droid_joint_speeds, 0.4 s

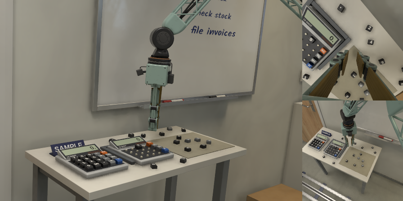R joints 34 51 91 1 38 17, 743 -485 878, 2 0 -100, -79 -62 -1, 28. Torso joints 152. Base. Camera 1762 560 1248, -68 -71 -19, -73 68 8

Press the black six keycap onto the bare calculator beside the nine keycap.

[0.24, -0.04, 0.26, 0.00, -0.23, -1.21, 0.84, 0.000, 0.000, 0.000, 0.000]
